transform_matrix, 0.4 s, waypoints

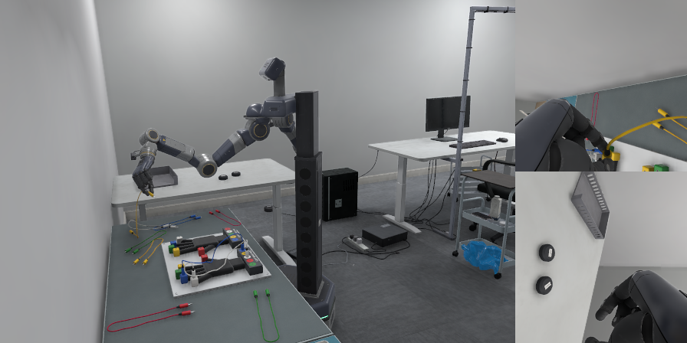R 321 -445 1075, 20 -61 -76, 95 31 0, 11, tips 15 28 124, 15 65 125, 6 44 74, -10 40 66, -21 39 59. L 371 693 1016, -41 4 -91, -9 -100 0, 0, tips 14 -37 124, 16 -59 126, 7 -45 64, -10 -43 57, -22 -42 52. Base. Camera -558 1873 1451, 35 -90 -25, -93 -35 -4
right matrix: -0.236 0.951 0.198 0.321 0.726 0.308 -0.615 -0.445 -0.646 -0.001 -0.763 1.075; gripper: 0.011; thumb: 0.015 0.028 0.124; index: 0.015 0.065 0.125; middle: 0.006 0.044 0.074; ring: -0.010 0.040 0.066; little: -0.021 0.039 0.059
left matrix: 0.907 -0.091 -0.412 0.371 -0.081 -0.996 0.041 0.693 -0.414 -0.004 -0.910 1.016; gripper: 0.000; thumb: 0.014 -0.037 0.124; index: 0.016 -0.059 0.126; middle: 0.007 -0.045 0.064; ring: -0.010 -0.043 0.057; little: -0.022 -0.042 0.052
base: 0.000 0.000 0.000

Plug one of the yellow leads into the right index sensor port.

right matrix: -0.236 0.951 0.198 0.322 0.726 0.308 -0.614 -0.445 -0.646 -0.001 -0.764 1.075
left matrix: 0.992 -0.008 -0.123 0.339 -0.008 -1.000 0.007 0.704 -0.123 -0.006 -0.992 0.991; thumb: 0.017 -0.046 0.122; index: 0.017 -0.049 0.123; little: -0.021 -0.042 0.052
